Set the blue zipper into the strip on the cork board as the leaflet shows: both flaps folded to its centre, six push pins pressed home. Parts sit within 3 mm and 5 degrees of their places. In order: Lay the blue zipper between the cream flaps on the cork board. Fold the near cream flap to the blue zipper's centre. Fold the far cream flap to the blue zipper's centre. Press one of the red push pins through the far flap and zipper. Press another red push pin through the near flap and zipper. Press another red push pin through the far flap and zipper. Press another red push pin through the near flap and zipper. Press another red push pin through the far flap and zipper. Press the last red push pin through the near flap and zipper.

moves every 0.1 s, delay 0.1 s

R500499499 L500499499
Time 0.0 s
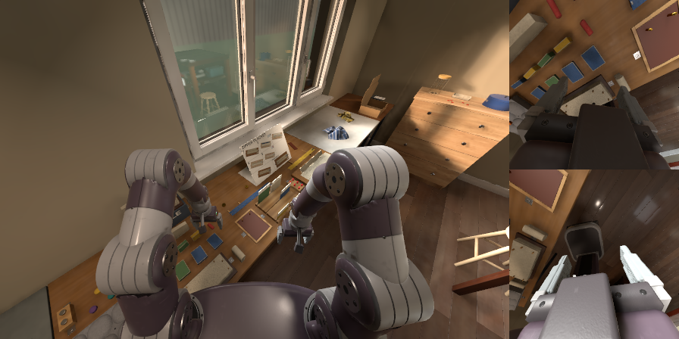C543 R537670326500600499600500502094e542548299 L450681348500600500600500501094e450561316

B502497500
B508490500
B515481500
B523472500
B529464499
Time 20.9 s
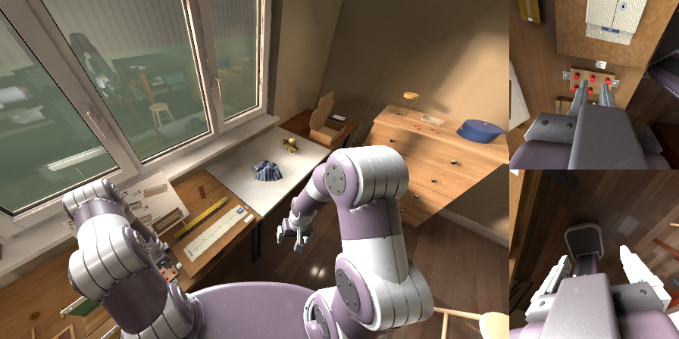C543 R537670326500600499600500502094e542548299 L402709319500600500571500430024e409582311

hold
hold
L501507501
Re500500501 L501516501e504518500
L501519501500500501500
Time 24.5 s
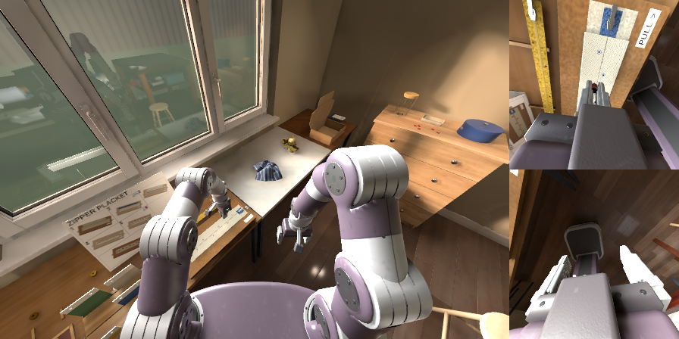C543 R537670326500600499600500502094e541548299 L464706380498600499571501430010e460595336

L520511520
L507516507
L501511500
L500504499
hold
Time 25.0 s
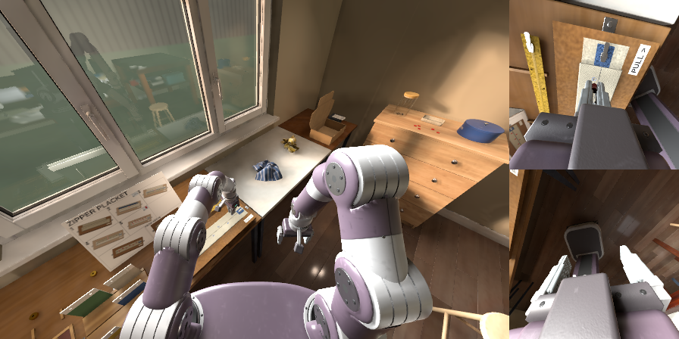C543 R537670326500600499600500502094e542548299 L469711386499600500571501430010e463603338

hold
L500503498
L499506498
L499507500
L500506501
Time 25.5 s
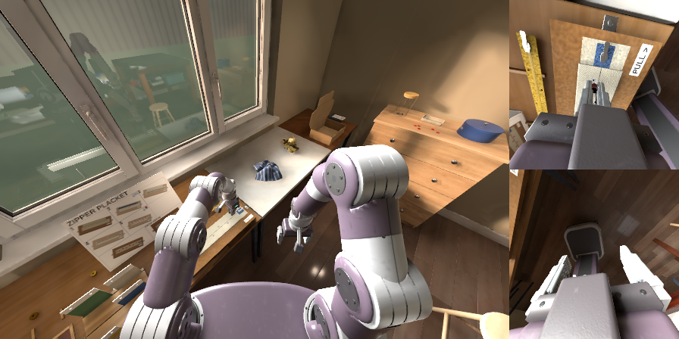C543 R537670326500600499600500502094e541548299 L469714386499600500571500430010e462606338

L501507500
L500507499
L499508498
L500509499
L500510499
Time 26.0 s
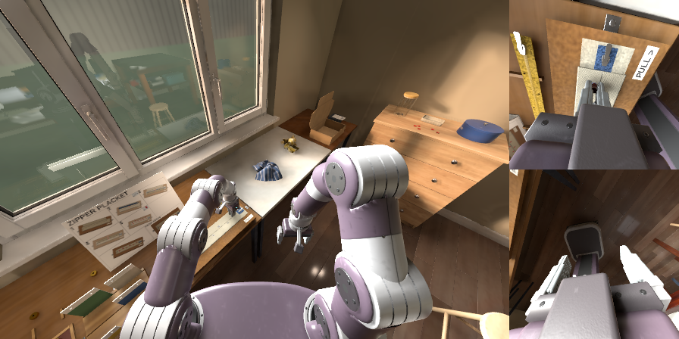C543 R537670326500600499600500502094e541548300 L469717386499600500571501430010e462609339

L500512499
L500509499
L500508499
L500504499
L500500499500500500514
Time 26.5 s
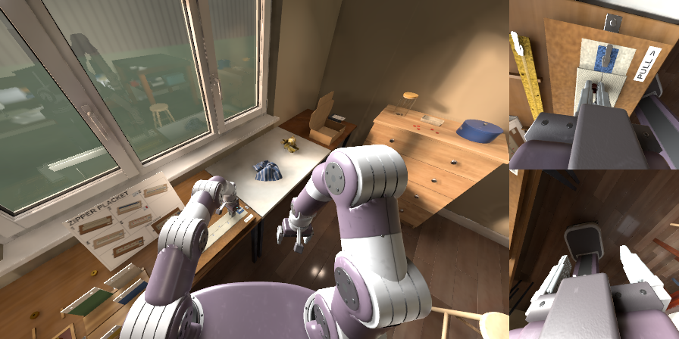C543 R537670326500600499600500502094e541548301 L469718387499600500571501430010e462611340

hold
hold
L500497498
L500496498
L499488498
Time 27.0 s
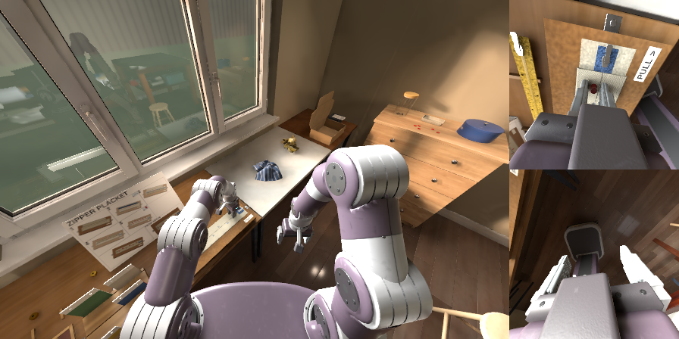C543 R537670326500600499600500502094e541548299 L469718386499600500571501430024e463610339

L497480495
L487482483
L475489469
L469495462
L467499459
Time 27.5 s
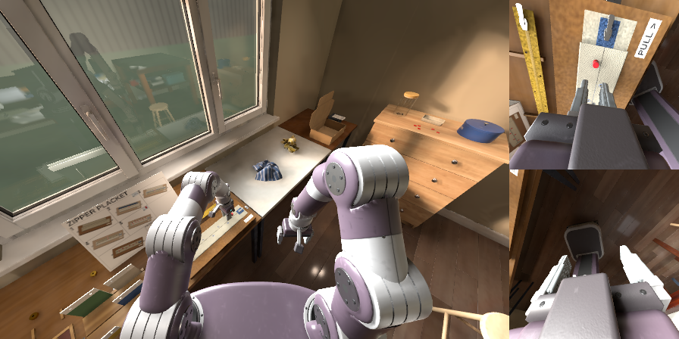C543 R537670326500600499600500502094e541548299 L459711375499600501571501430024e457596335

L467501458
L467501459499500500500
L467501459
L467502458
L467502458
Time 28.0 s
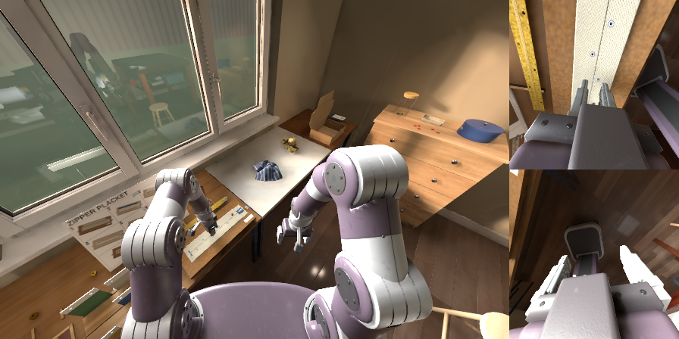C543 R537670326500600499600500502094e542548299 L443712354499600500571501430024e447589331

L467501459
L467501459
L467501459500500500500
L466501459
L466501460
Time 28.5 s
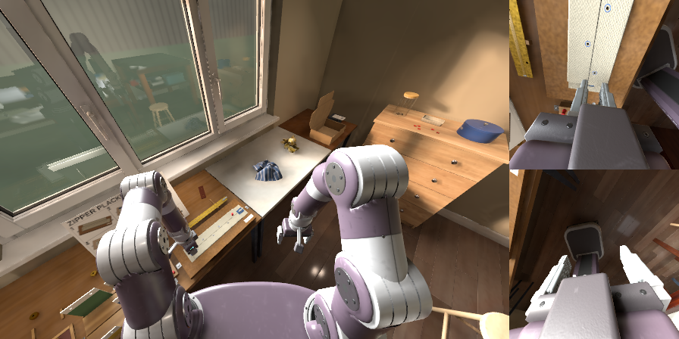C543 R537670326500600499600500502094e542548299 L422713330500600501571501430024e426586320

L468501462
L471500465
L477500473
L483500482
L491499491
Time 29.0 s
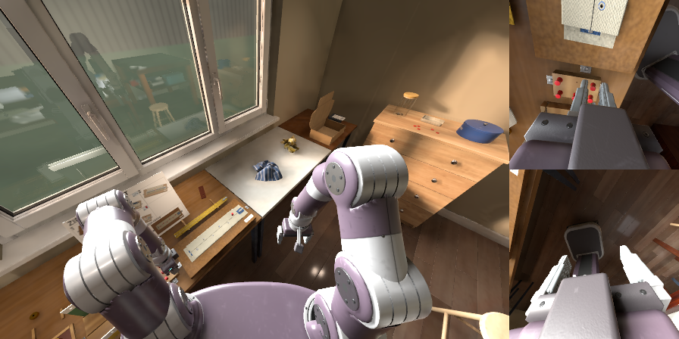C543 R537670326500600499600500502094e542548300 L409714314500600501572500430024e416587308

hold
hold
L500499499
L500500499
L500506499
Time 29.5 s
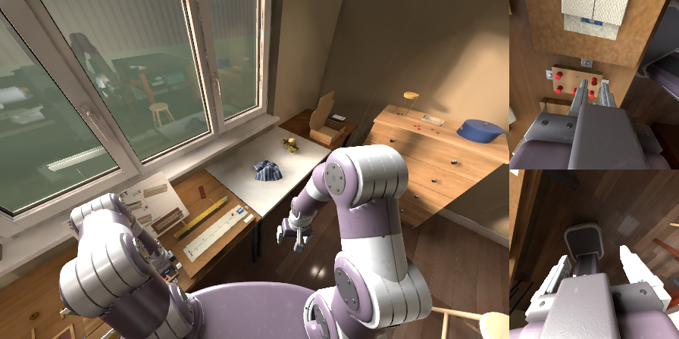C543 R537670326500600499600500502094e542548300 L408714313499600500571501430024e415587305

L501512499
L501513499
L501511500
L500506500
hold
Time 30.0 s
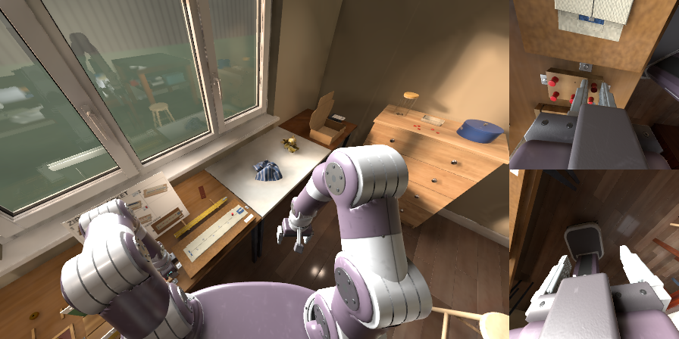C543 R537670326500600499600500502094e542548300 L408720313499600500571500430024e415593305

hold
L501498499500500500476
hold
hold
hold
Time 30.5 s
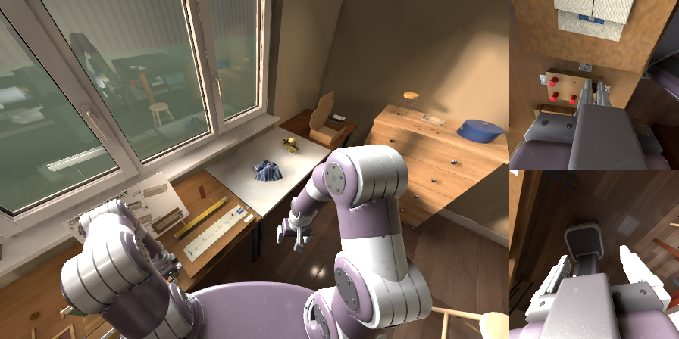C543 R537670326500600499600500502094e542548300 L408720313499600500571500430010e415593305

L500498499
L500491499
L501482500
L502472500
L505467503
L517474517
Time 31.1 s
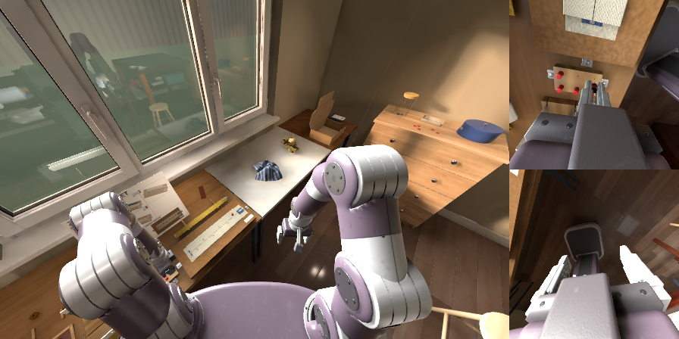C543 R537670326500600499600500502094e542548300 L408710313499600500571501430010e415586305

L529486530
L536495537
L538499538
Re500500499 L538501538e527501539
L538501537
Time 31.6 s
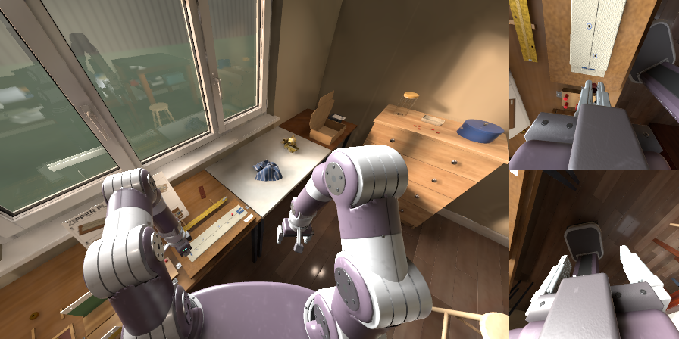C543 R537670326500600499600500502094e542548299 L426705334499600499572500430010e431579322

L538501537
L538501538
L538501539
L538500539
L538500540
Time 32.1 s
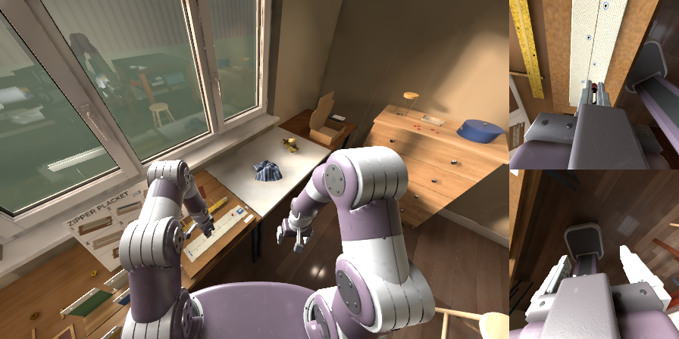C543 R537670326500600499600500502094e542548299 L445705353499600499571500430010e445582330

L537500539
L536501538
L532503534
L520510520
L508516507
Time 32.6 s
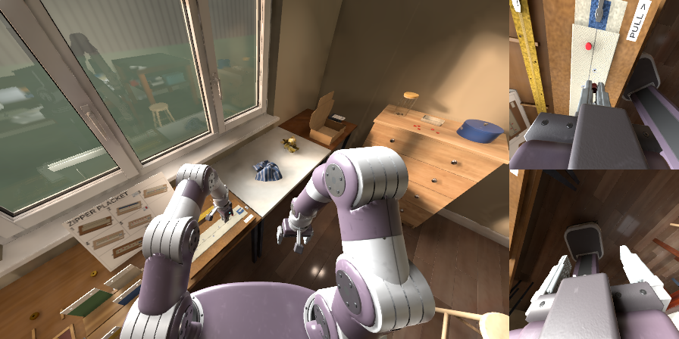C543 R537671326500600499600500502094e541548299 L463707372499600499571500430010e459589335

L501512501
hold
hold
hold
L500504499
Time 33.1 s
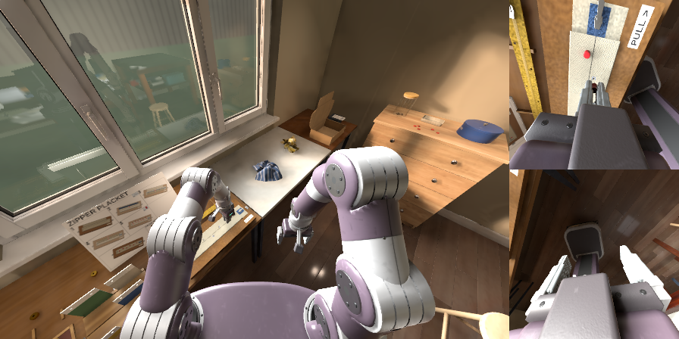C543 R537670326500600499600500502094e542548299 L464711373500600500571500430010e460594337

L499509499
L499509499
L501506501
L501506500
L500507499
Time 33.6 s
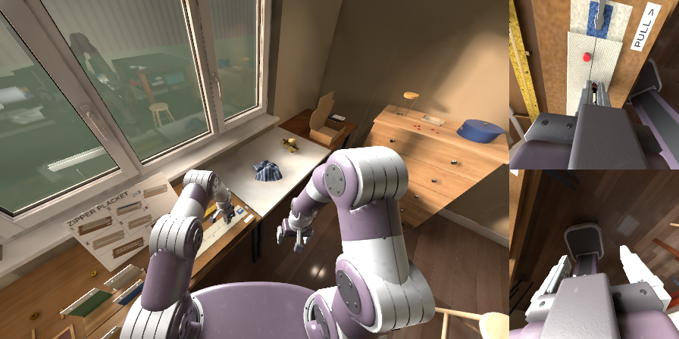C543 R537671326500600499600500502094e542548299 L464715374500600500571500430010e460598338

L499508499
L500509499
L500509499
L500510499
L500509499
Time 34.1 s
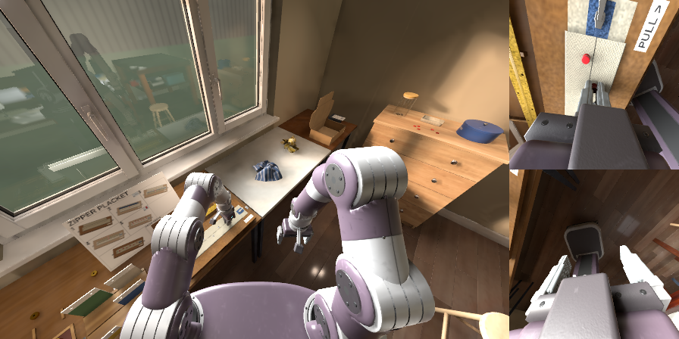C543 R537671326500600499600500502094e541548300 L464719374500600500571500430010e460602339

L500508499
L500504499
L500500499500500500514
hold
hold
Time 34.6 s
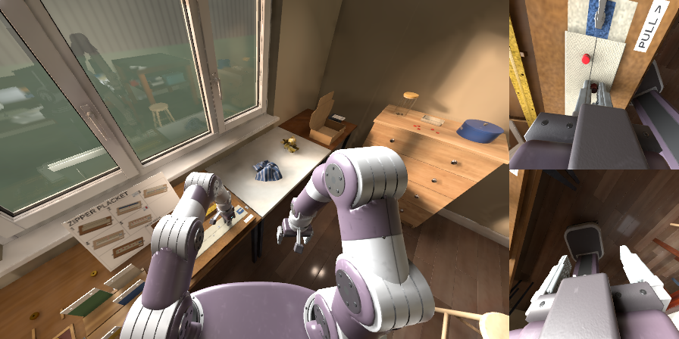C543 R537671326500600499600500502094e542548299 L464718373500600500571500430024e460601338

L500498498
L500496498
L499488498
L496480496
L483482487
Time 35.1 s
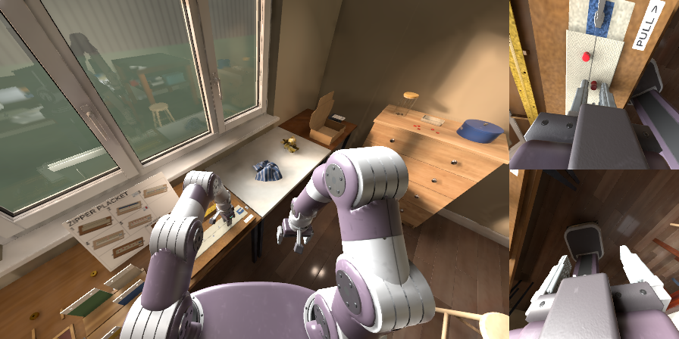C543 R537670326500600499600500502094e542548299 L463715373500600501571501430024e460599338

L468489477
L460496472
L458500469
L458501468
L458502469
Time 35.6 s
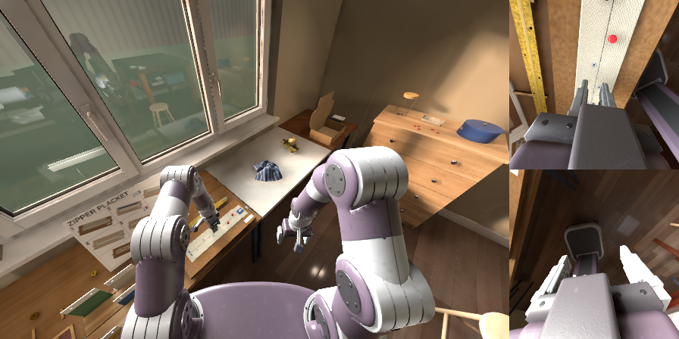C543 R537670326500600499600500502094e542548299 L442712358500600501571501430024e445589333

L458502469
L457501469
L457501469
L457502469
L458502469
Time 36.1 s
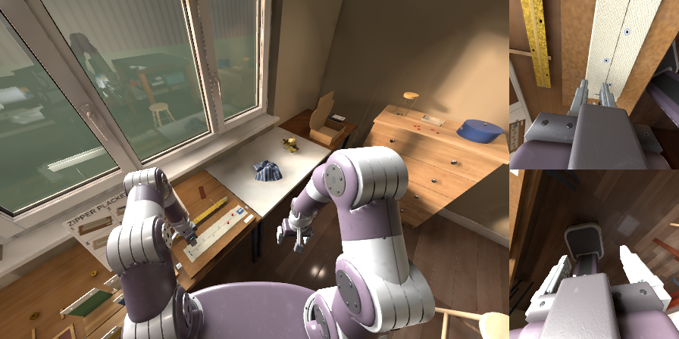C543 R537670326500600499600500502094e542548299 L421713343500600501571501430024e429588328

L458501469499500500500
L459501471
L462501473
L470500479
L480500486
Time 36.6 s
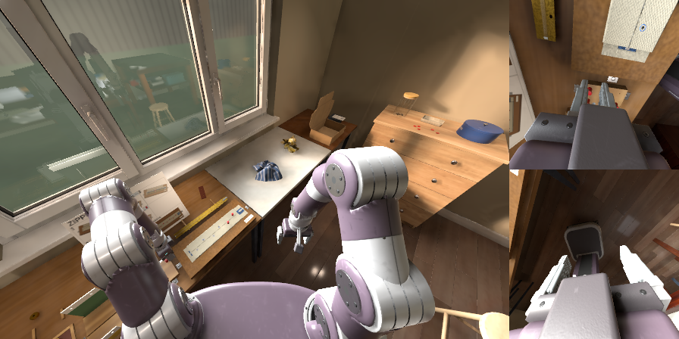C543 R537670326500600499600500502094e542548299 L399714328500600500571500430024e409588318

L490500493
hold
hold
hold
L501505499
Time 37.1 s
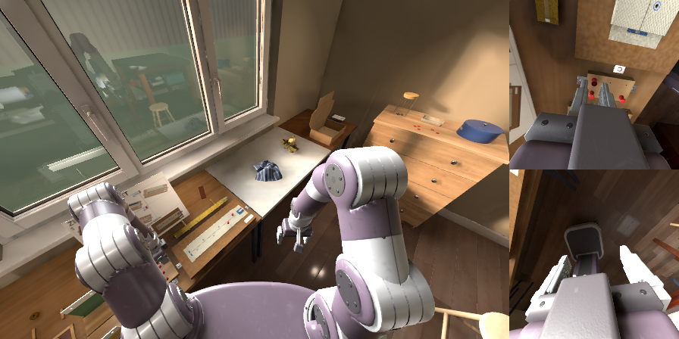C543 R537671326500600499600500502094e542548299 L395714325500600500571500430024e405589314

L501512499
L501513499
L501511499
hold
L501500499
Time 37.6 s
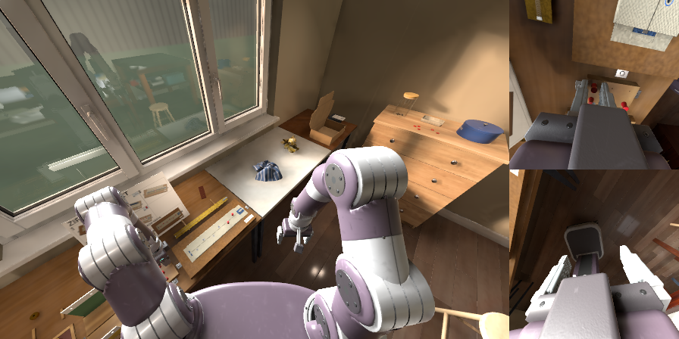C543 R537670326500600499600500502094e542548299 L395720325500600499571500430024e404594316

hold
L500499499501500500476
hold
hold
hold
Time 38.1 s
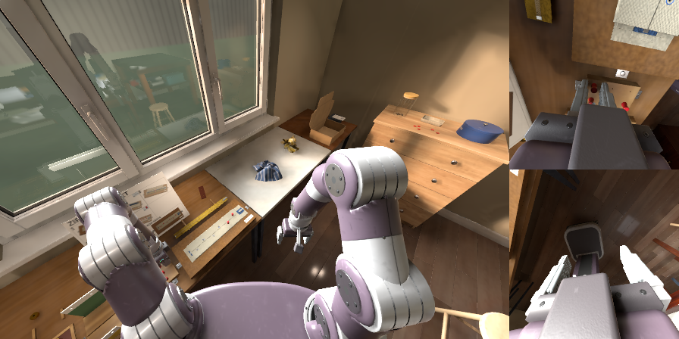C543 R537670326500600499600500502094e542548299 L395720325500600500571500430024e403594316

hold
hold
L501498500
L501490500
L501481499500500500500
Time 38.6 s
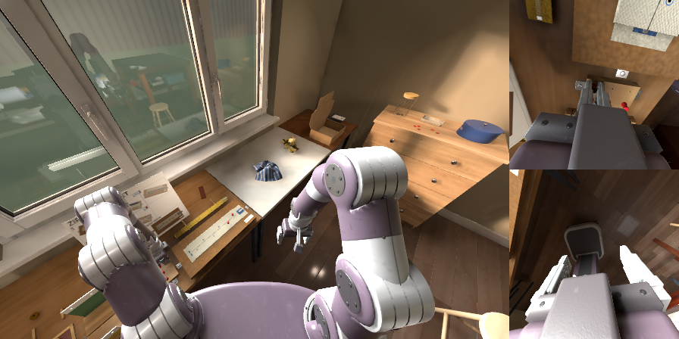C543 R537670326500600499600500502094e542548299 L395720325500600500572500430010e403594316

L502472500
L506467503
L520474514
L534485525
L541494531
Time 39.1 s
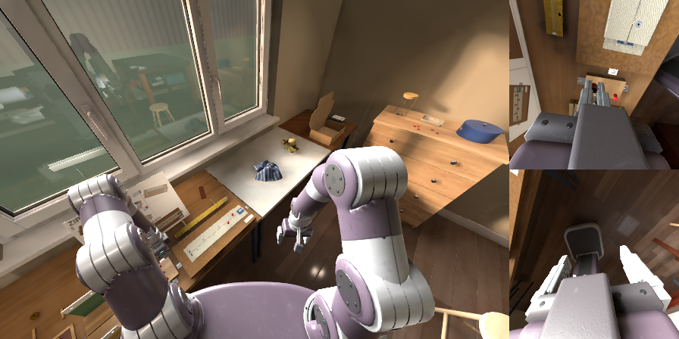C543 R537670326500600499600500502094e542548300 L403706332499600500572501430010e413581318

L544498532
L544499532
L544500532
L544500532
L544500533
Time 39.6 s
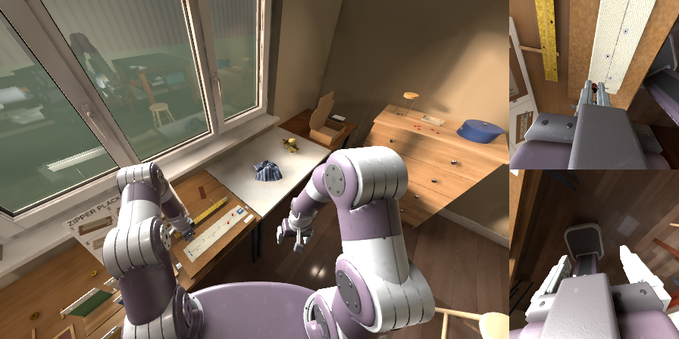C543 R537670326500600499600500502094e542548299 L424705347499600500572500430010e429581326

L544500533
L544500532
L542501531
L538504528
L524510517
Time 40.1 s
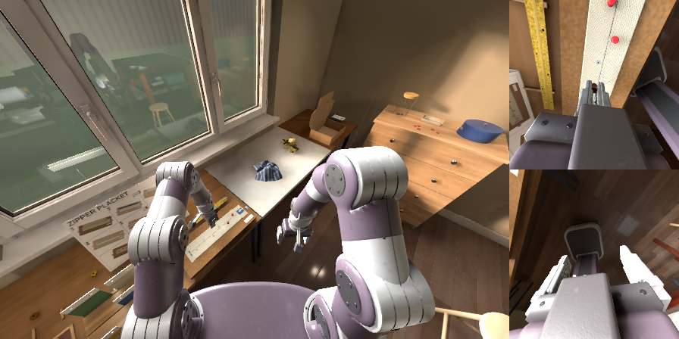C543 R537671326500600499600500502094e542548299 L447706365499600500572500430010e447585333

L509516506
L501512501
hold
hold
hold
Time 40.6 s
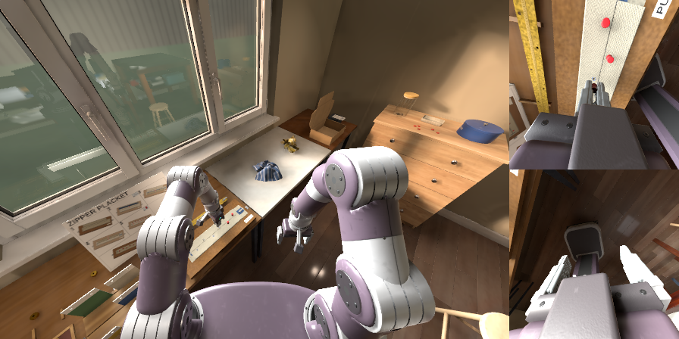C543 R537670326500600499600500502094e542548299 L451711368500600500571500430010e452592336

L500504499
L499509499
L500509499
L501506501
L501506500
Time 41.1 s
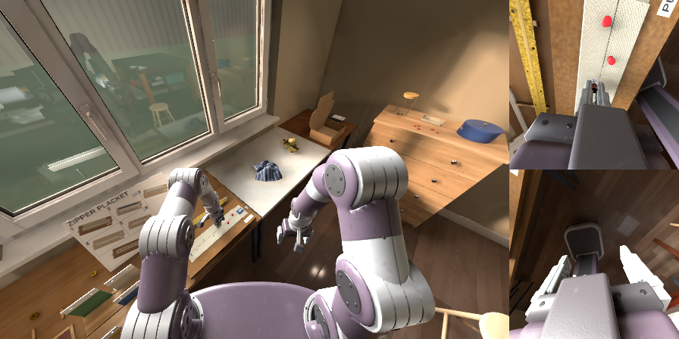C543 R537671326500600499600500502094e542548299 L451714368500600500572500430010e451594337

L500507498
L500508498
L500509499500500500500
L500509499
L500510499
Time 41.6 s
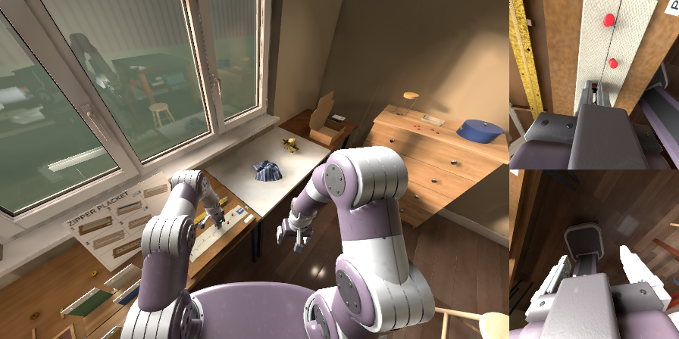C543 R537671326500600499600500502094e542548299 L451718368500600500572500430010e451598338

L500508499
hold
L500504499
L500500499500500500514
L500499499
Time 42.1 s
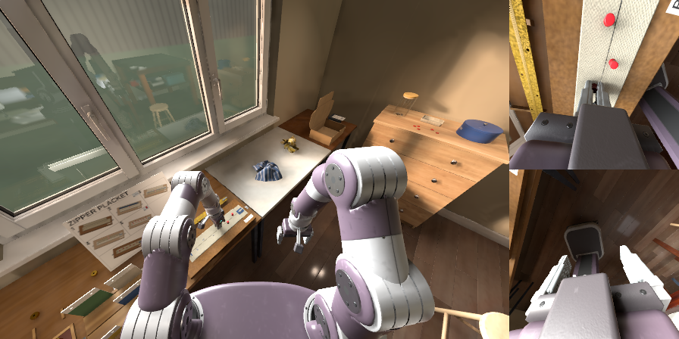C543 R537671326500600499600500502094e541548300 L451718369500600500572500430010e451599338

hold
L501498498500500500500
L500496498
L499489499
L497482497
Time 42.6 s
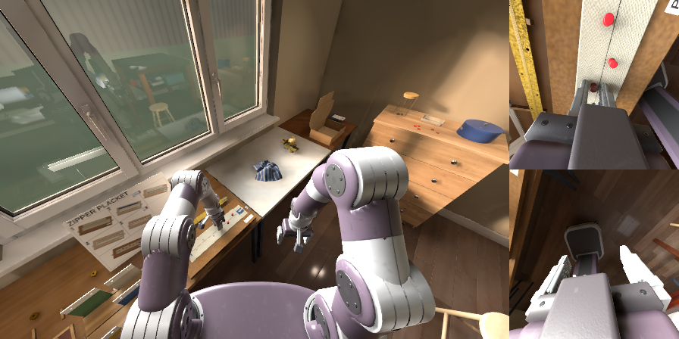C543 R537670326500600499600500502094e542548299 L451717368500600500572500430024e451598338

L487483486
L476488474
L469495467
L466500464
L465501464
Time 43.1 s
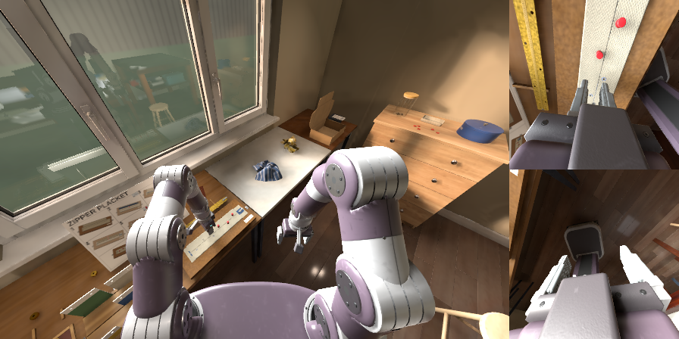C543 R537670326500600499600500502094e542548299 L440711357500600501572500430024e444589334

L465501464
L466502464
L466502464
L465501465
L465501465
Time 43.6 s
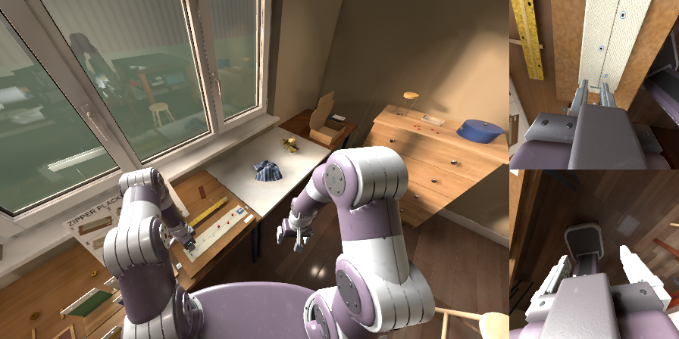C543 R537670326500600499600500502094e542548299 L420713337500600500572501430024e427587327

L465501465
L465501466
L466500468
L469500471
L475500478
